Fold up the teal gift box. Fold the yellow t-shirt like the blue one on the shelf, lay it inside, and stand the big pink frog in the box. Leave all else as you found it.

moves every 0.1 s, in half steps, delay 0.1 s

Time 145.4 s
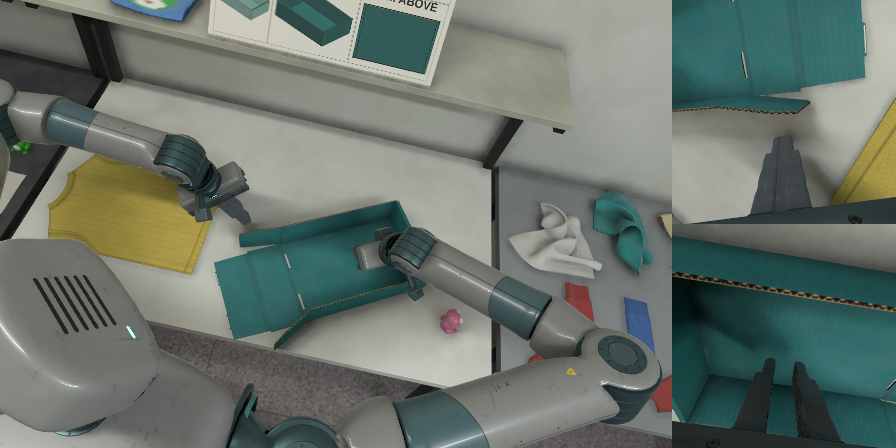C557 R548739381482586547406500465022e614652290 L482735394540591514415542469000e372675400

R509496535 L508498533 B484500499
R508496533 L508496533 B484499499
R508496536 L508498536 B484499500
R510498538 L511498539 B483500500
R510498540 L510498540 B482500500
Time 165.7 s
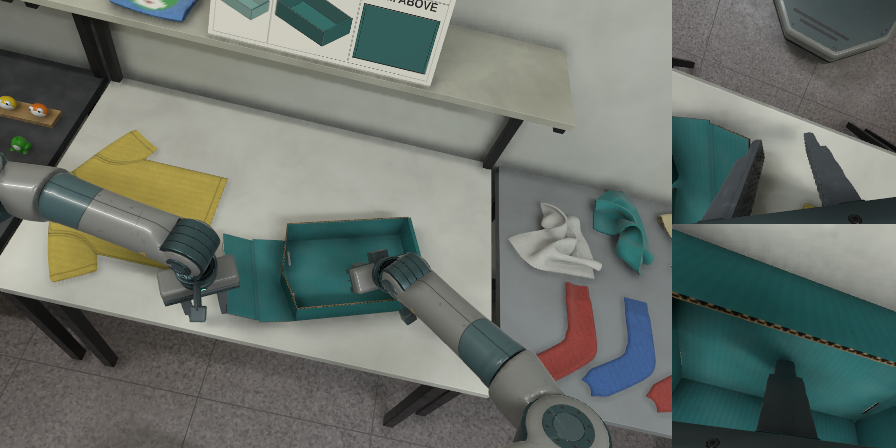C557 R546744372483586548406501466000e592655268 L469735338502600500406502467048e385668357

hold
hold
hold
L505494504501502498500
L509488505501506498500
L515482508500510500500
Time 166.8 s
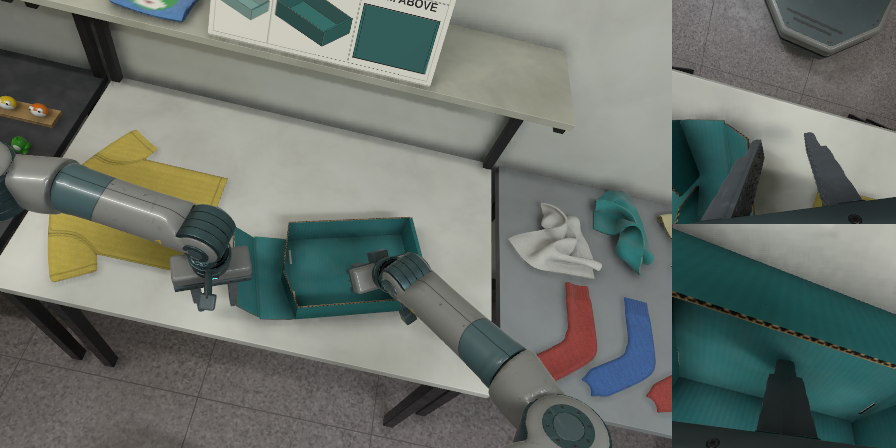C557 R546745372483586548406501466000e592655268 L473730341500600500403500477049e390664357

L523476507501514498500
L524476505500512500500
L526478504500508500500
L529478504
L529480504501502498500
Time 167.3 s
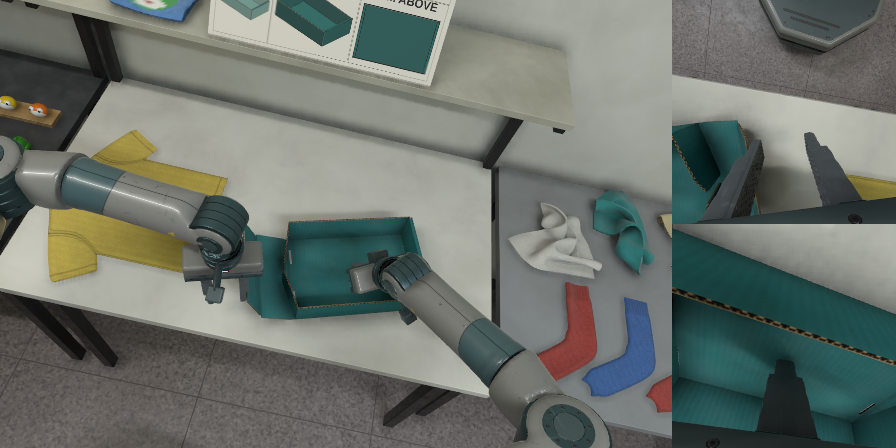C557 R546745372483586548406501466000e592655268 L479725342500600500401500486049e395661357

L529480504
L527482502
L529484504
L530486502
L530490502
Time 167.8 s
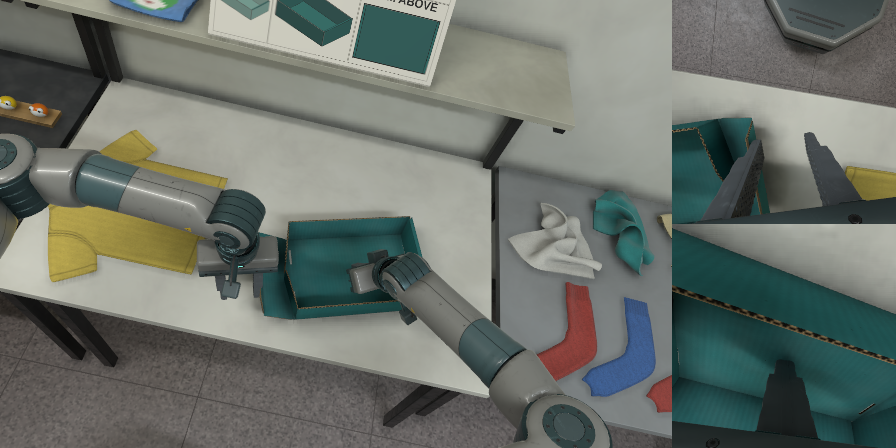C557 R546745372483586548406501466000e592655268 L485721343500600500401500486049e400658356

L529490504
L531490504
L531490504
L531492504
L531492504
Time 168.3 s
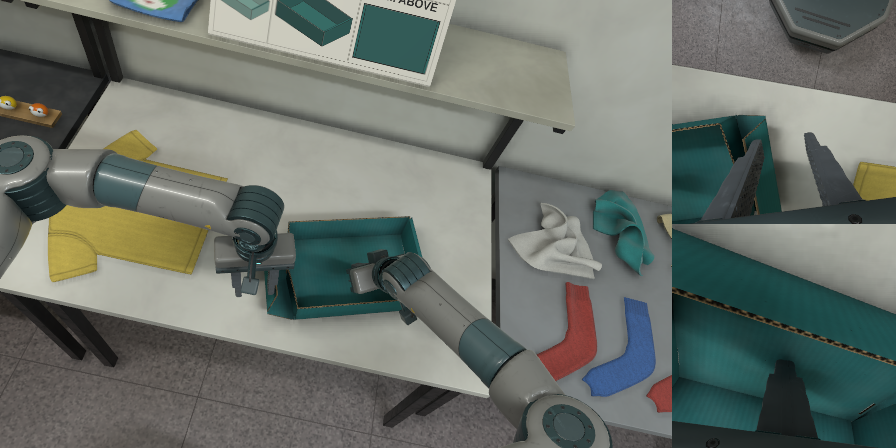C557 R546745372483586548406501466000e592655268 L492719344500600500401500486049e407657355

L531492504
L531494504
L531496504
L531498504
L531500504
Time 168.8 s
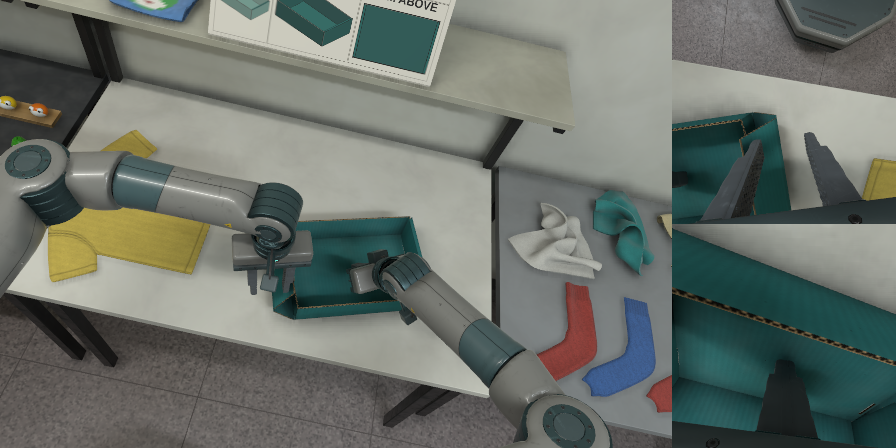C557 R546745372483586548406501466000e592655268 L499718345500600500401500486049e414656353

L529500504
L524500503
hold
hold
hold
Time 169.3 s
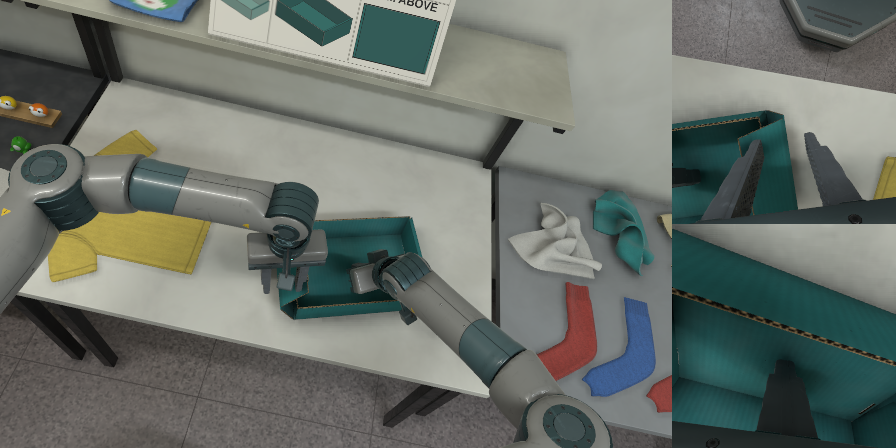C557 R546745372483586548406501466000e592655268 L504718346500600500401500486049e419656351

hold
L506504500500500500507
L514506502
L521508503
L524510503
L524512503
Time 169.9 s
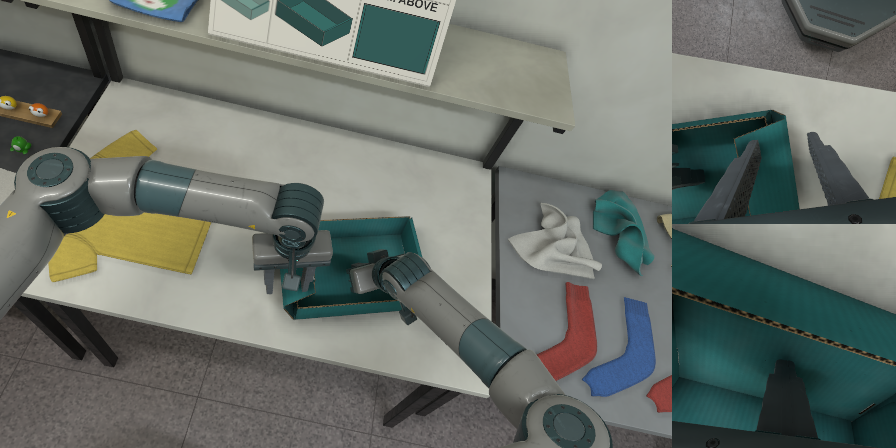C557 R546745372483586548406501466000e592655268 L507719346500600500401500486056e421656351

L524516503
L521520503
L520522501
L514524502
L510526501
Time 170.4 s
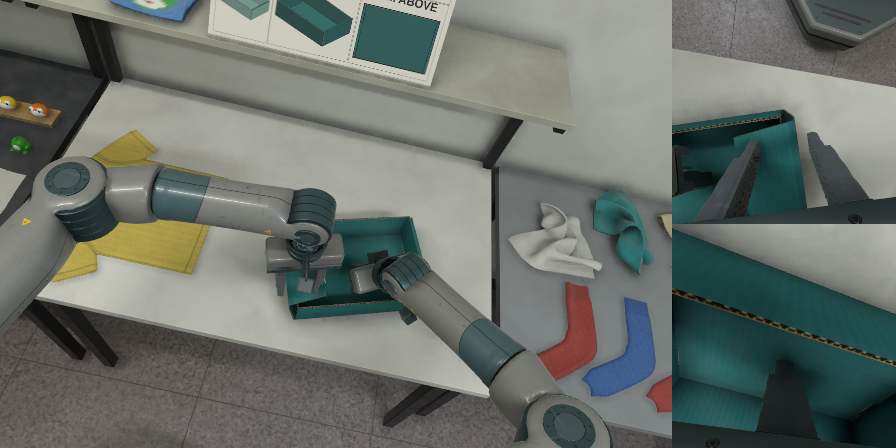C557 R546745372483586548406501466000e592655268 L512722347500600500401500486056e426658349

L506528500
L501528498
L497526500
L494524498
L493524499
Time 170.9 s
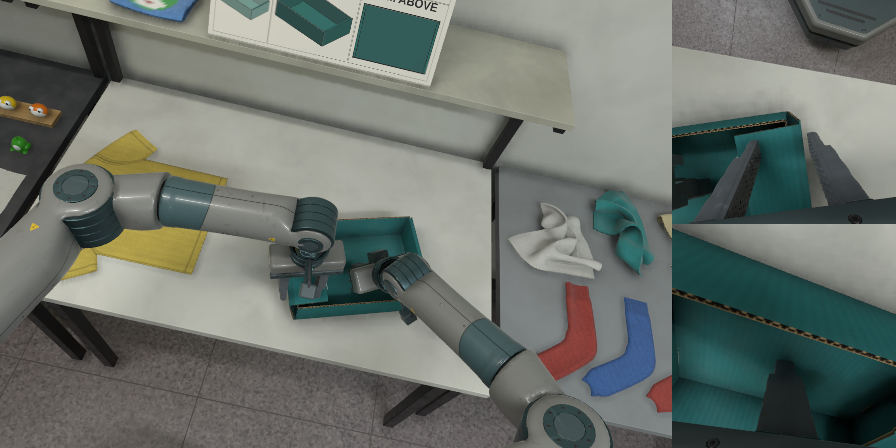C557 R546745372483586548406501466000e592655268 L513728347500600500401500486056e428661348

L491526498
L489530498
L487532497
L487532497
L489530498
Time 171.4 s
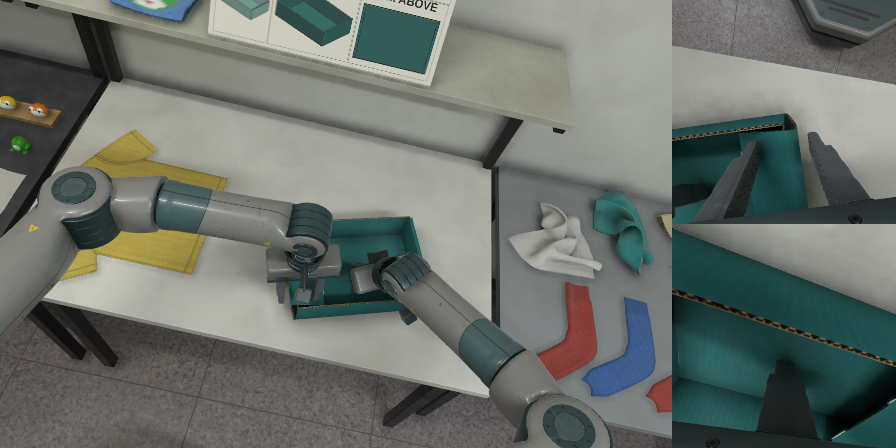C557 R546745372483586548406501466000e592655268 L513732347502600501401502486057e426664349

L490528499
L491526498
L493518499
L494514498
L496508499
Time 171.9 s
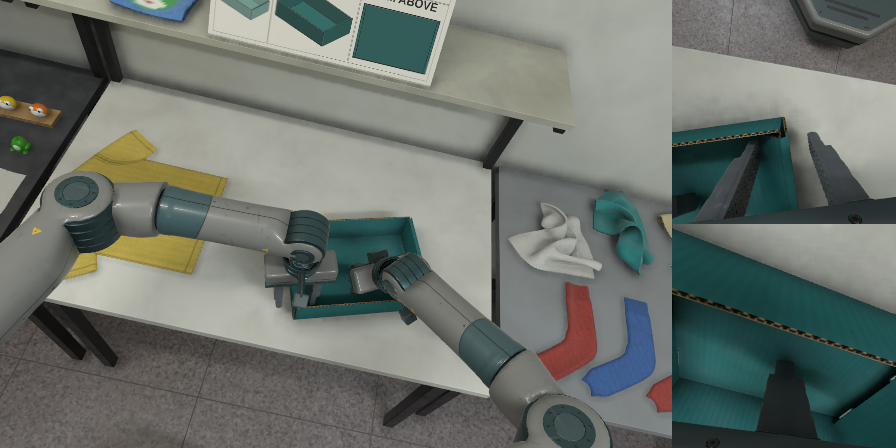C557 R546745371483586547406500466000e592655268 L512737347501600500401501486057e426667349

hold
hold
hold
L498502499500500500460
L500502500500500500460
L500502500500500500460
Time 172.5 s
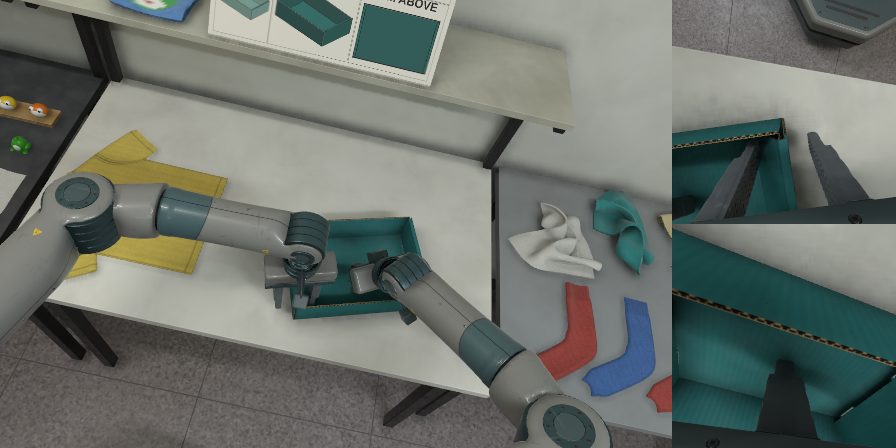C557 R546745371483586547406500466000e592655268 L511738347500600500401500486055e426667349

L497500500500500500475
hold
hold
hold
hold
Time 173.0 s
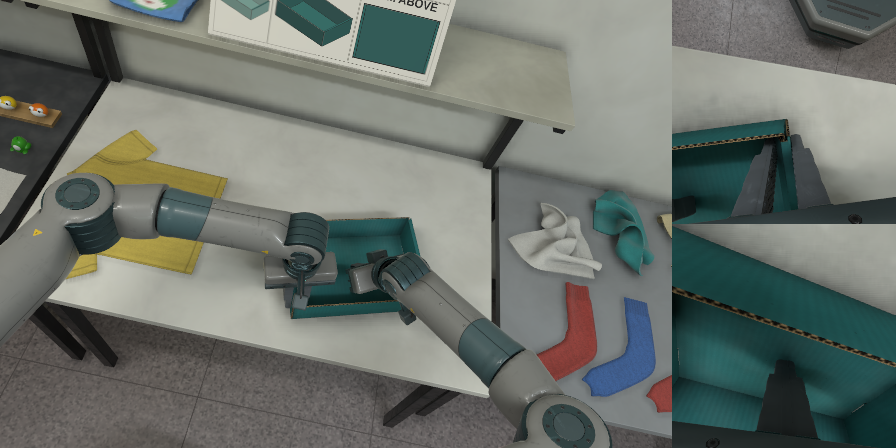C557 R545745371483586547406500466000e591655268 L512738347501600500401501486017e426668348

hold
hold
hold
L499500502500500503519
L497500503
L496500505500502503500
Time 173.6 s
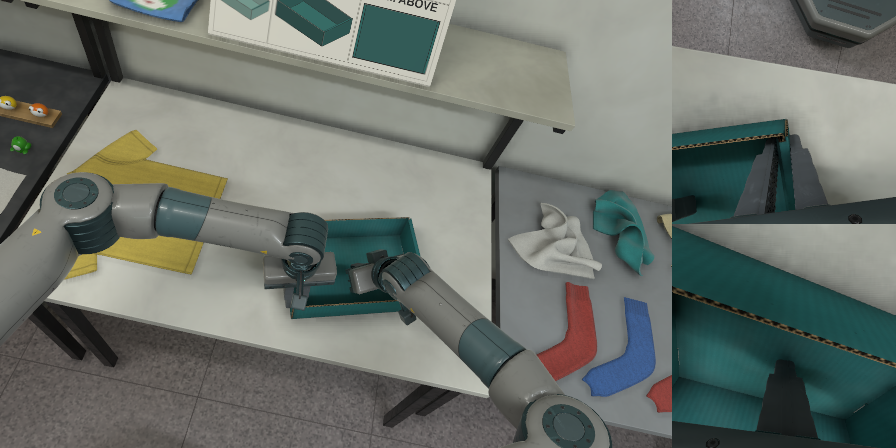C557 R545745371483586547406500466000e592655268 L512738347501600501401501487022e426668349

L495502503499502502500
L495506503
L496512502
L496518502
L497522500
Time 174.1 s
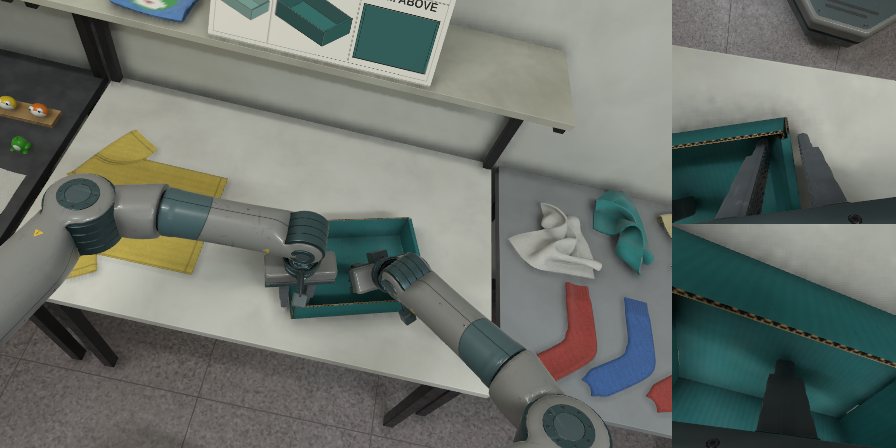C557 R545745371483586547406500466000e592655268 L511739348500600500401500488034e426668348

L497522500
L498520499
hold
hold
hold
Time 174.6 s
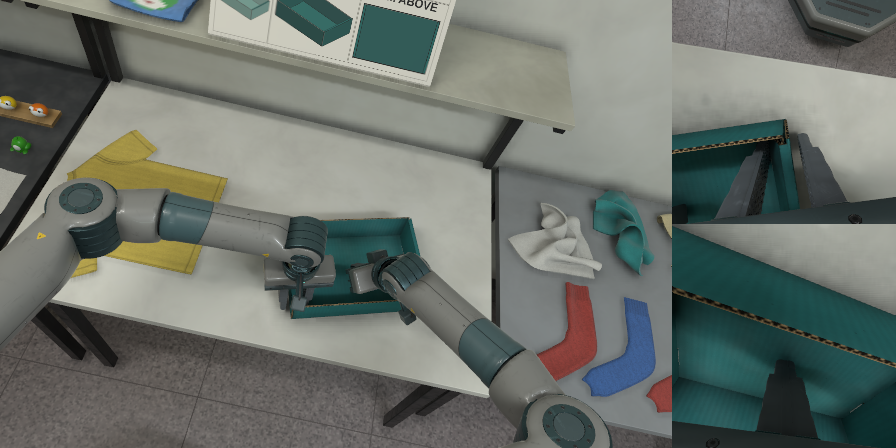C557 R545745371483586547406500466000e592655268 L511744348500600500401500488034e426671348

hold
L496498499500500500466
hold
hold
hold
hold
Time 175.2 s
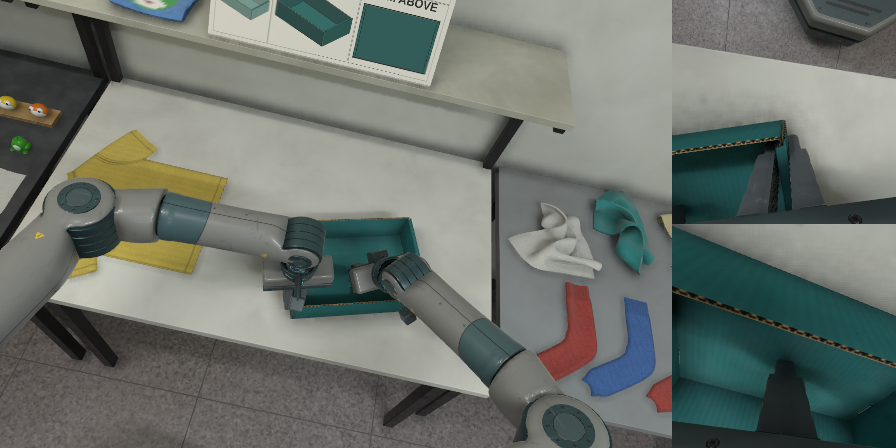C557 R546744371483586547406500466000e592655268 L511743348500600500401500488009e425671348

hold
hold
hold
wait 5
R500500500496500502500 L501498498501500498507
R502494501490500505500 L498498499
